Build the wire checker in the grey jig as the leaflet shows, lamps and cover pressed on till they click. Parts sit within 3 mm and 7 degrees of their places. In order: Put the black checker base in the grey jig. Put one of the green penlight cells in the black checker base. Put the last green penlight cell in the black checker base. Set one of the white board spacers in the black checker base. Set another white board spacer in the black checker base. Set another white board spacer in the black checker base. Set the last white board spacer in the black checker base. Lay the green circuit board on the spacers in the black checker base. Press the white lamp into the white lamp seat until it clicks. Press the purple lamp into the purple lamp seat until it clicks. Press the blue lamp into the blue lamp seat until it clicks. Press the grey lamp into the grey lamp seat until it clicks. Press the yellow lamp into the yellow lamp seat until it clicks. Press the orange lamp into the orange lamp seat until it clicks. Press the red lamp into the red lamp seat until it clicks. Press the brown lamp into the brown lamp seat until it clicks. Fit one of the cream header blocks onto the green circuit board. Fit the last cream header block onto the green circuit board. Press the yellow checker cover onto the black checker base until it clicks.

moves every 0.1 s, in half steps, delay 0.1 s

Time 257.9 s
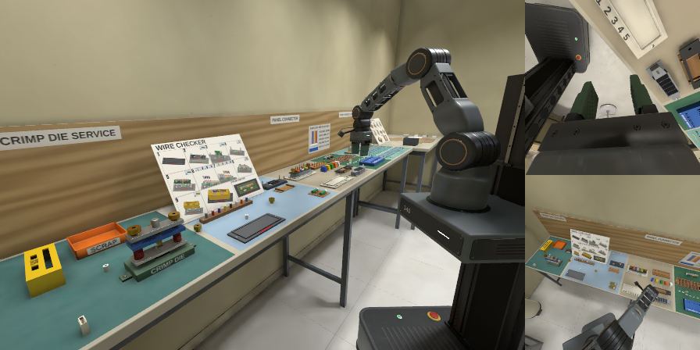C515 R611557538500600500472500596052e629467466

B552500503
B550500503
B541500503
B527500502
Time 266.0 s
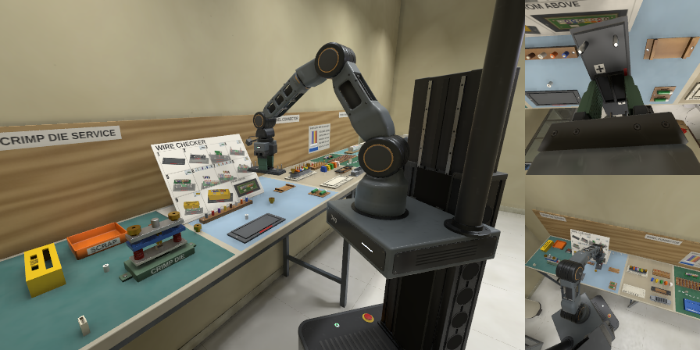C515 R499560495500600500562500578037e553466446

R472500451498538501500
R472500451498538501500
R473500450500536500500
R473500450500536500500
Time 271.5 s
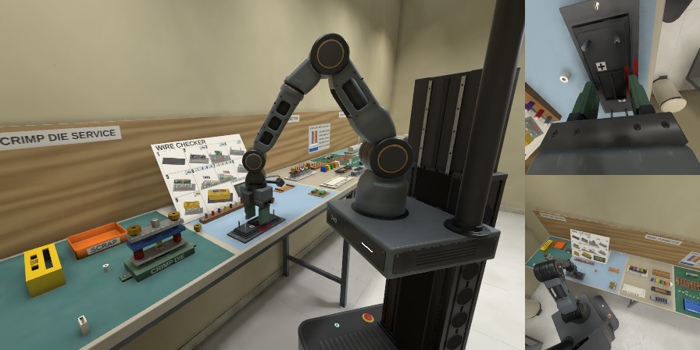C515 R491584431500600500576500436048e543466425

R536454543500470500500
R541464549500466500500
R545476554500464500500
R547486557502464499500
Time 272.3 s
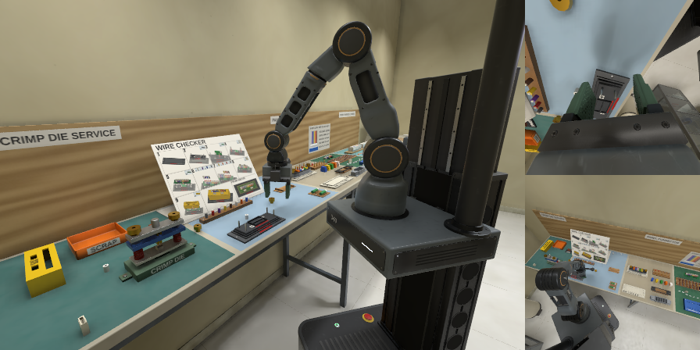C515 R511575455499600500598500482060e561459431

R556500565502466499500
R555500566502466499500
R554502565502464499500
R554502565502464499500
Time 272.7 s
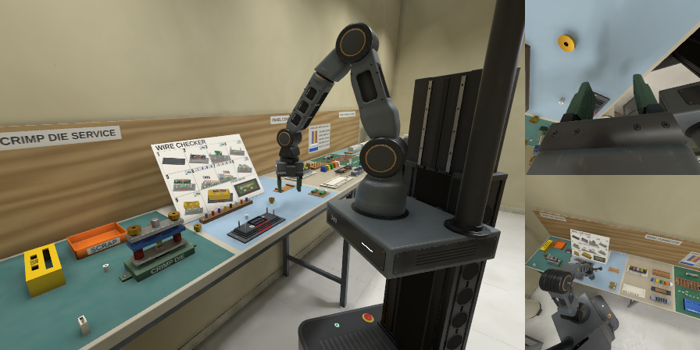C515 R524575470499600500600501509060e565459435

R555500566502464499500
R555498566502464499500
R556500565502466499500
R555502566502466499500
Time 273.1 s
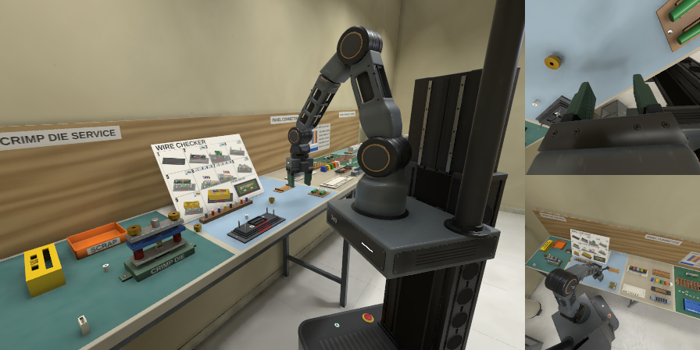C515 R536575484499600500593501536060e568459440

R555500566502464499500
R552500563502464499500
R549502558502466499500
R543504555500466497500
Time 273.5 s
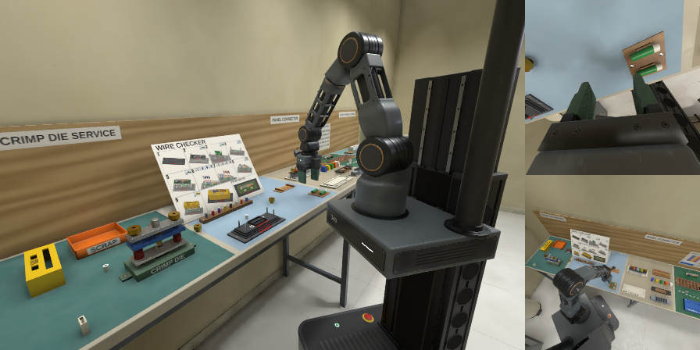C515 R546575496499600500582501557060e570460445

R541510549500470497500
R536518543502476499500
R522526528500486500500
R508528514500494500500
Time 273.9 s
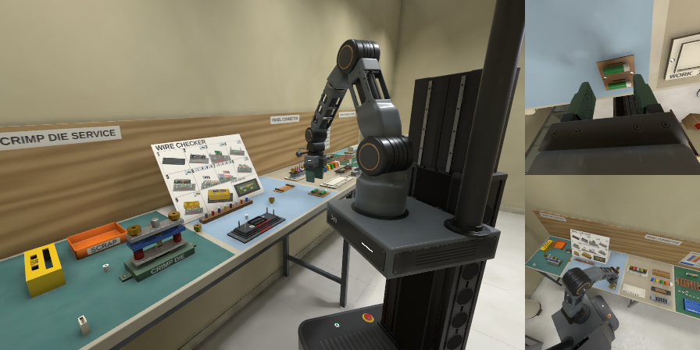C515 R555579507500600500569501573060e572464454

R501520504
R500510500
hold
R500502500
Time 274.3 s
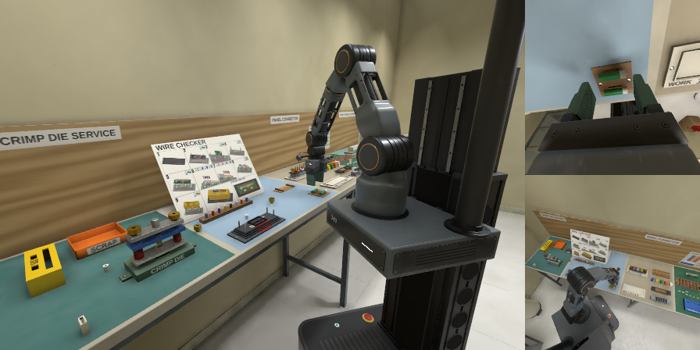C515 R555582507500600500568500573060e571465457

hold
hold
hold
R494518505
R487536510500502500500
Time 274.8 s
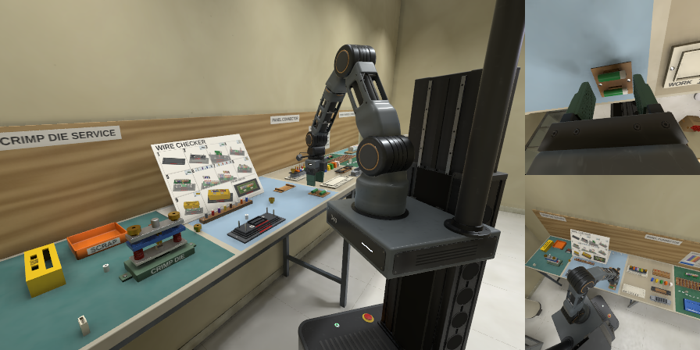C515 R555584508500600500568500573060e571466458

R491540507
R497532502
R500516500
hold
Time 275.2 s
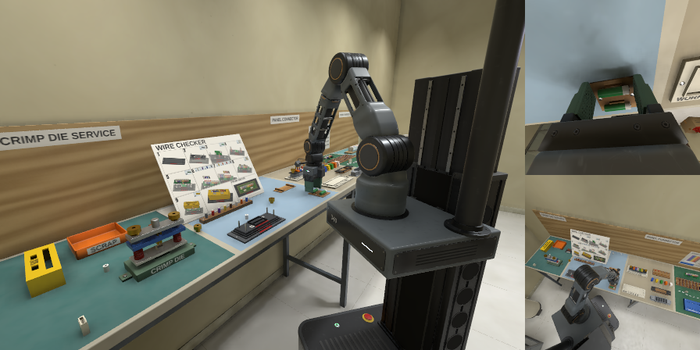C515 R553590509500600500569500573060e569470463

R500500500
R500500500500500500495
hold
hold
R500500500500500500495
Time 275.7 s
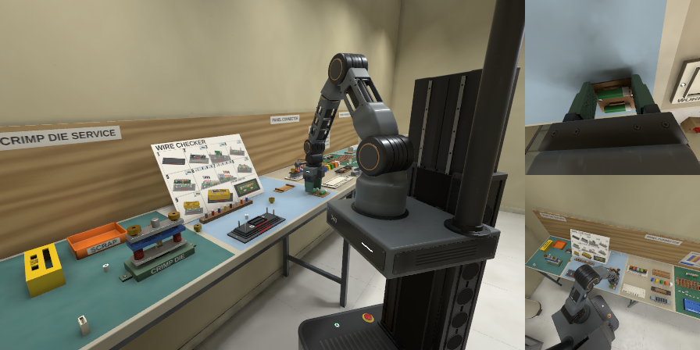C515 R553590509500600500569500573055e569470463

hold
R500500500500500500495
hold
hold
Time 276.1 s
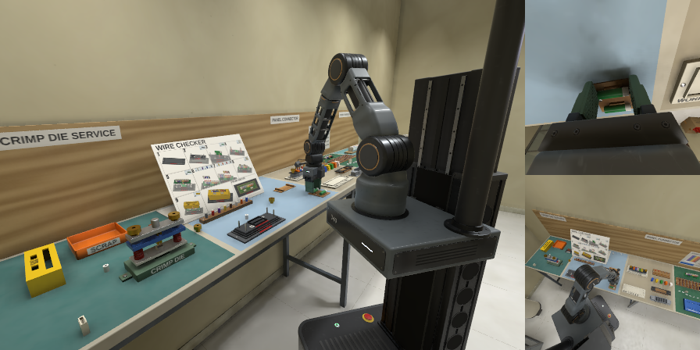C515 R553590509500600500569500573049e569470463

hold
R500500500500500500495
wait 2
R499488498
R498474497
R488458484
R475448471
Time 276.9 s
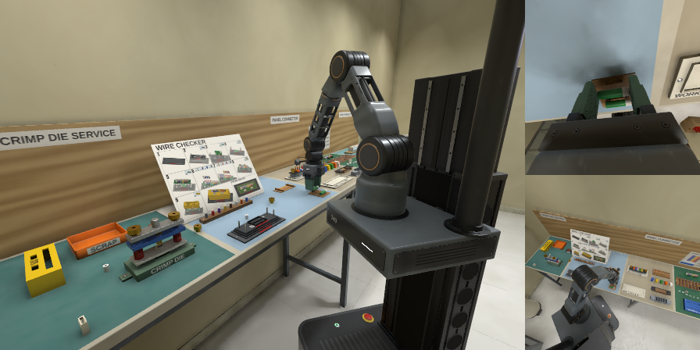C515 R552585507500600500569500573049e569467459

R460444455
R449448441
R438462431500500500500
R435480427
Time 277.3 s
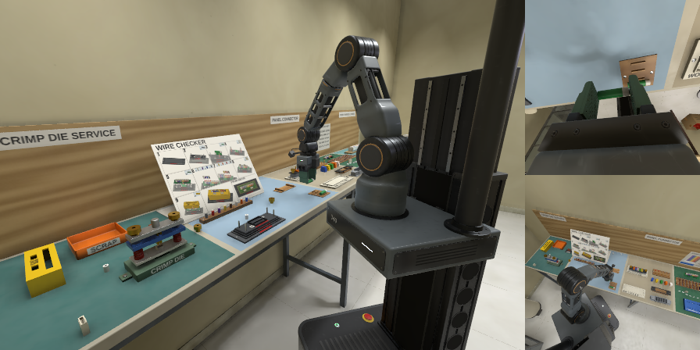C515 R541574495500600501569499573049e569461445

R433494425
R432500424
R431500425
R432500424
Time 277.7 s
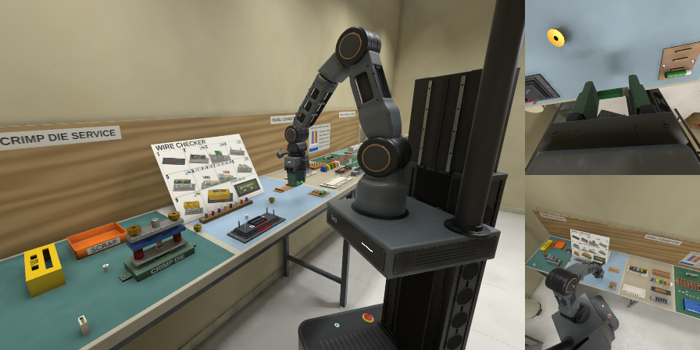C515 R527573479501600501569499573049e566459438

R432502424
R431502425
R431500425
R431500425
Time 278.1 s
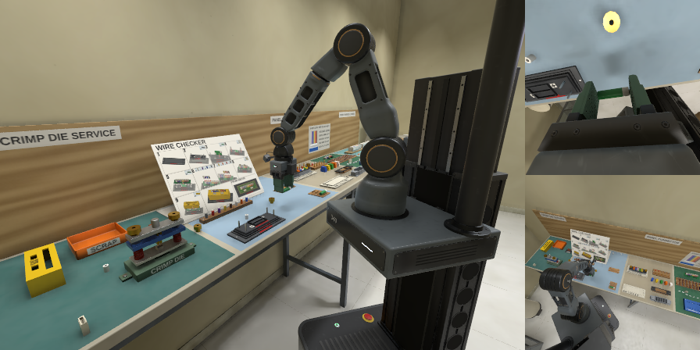C515 R512573462501600501569499573049e561459433

R431502422
R429502423
R431502425
R433504425
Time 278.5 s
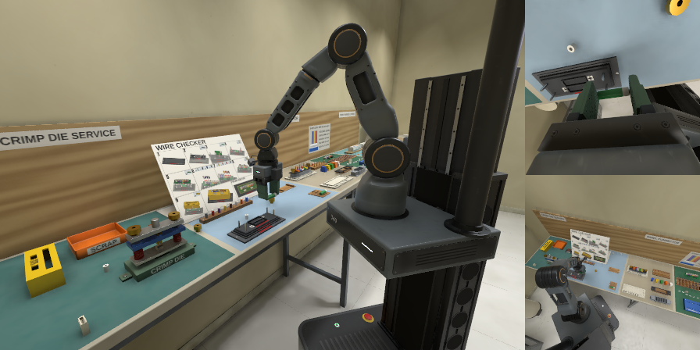C515 R497573445501600501569499573049e553461428

R441516435
R451528447
R468532469
R487530487
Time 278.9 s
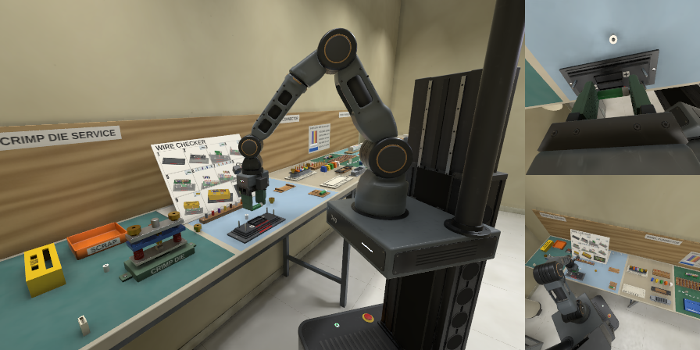C515 R487578433501600501569499573049e544466425

R498520497
R500512500
hold
hold
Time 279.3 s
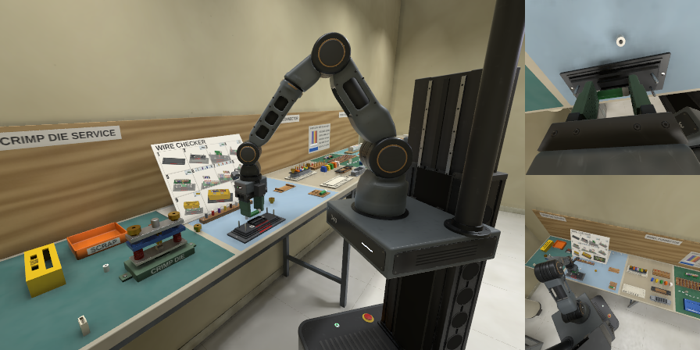C515 R487581433500600501569499573049e542467425

R500500500
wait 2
R500508500
R500518500
R500524500
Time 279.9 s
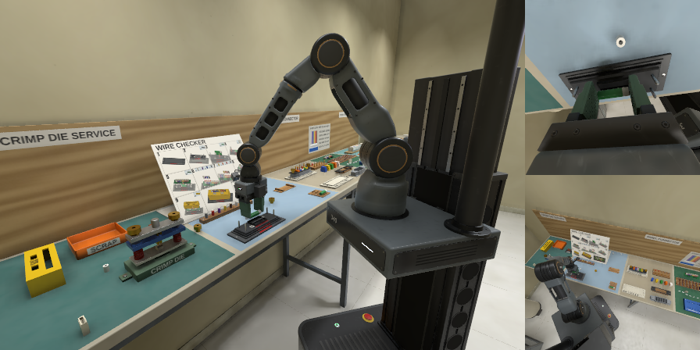C515 R487583433501600501569499573049e541468426

R500526500
R500524500
R500522500
hold
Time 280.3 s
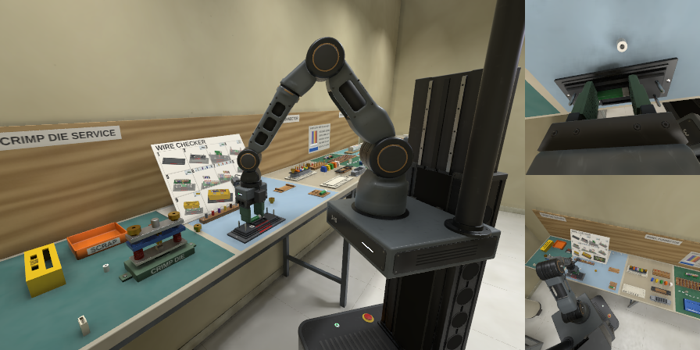C515 R487586433500600500569500573049e538469426

R500520500502500499510
R500512500502502499507
R502504499
R500502497502500499500
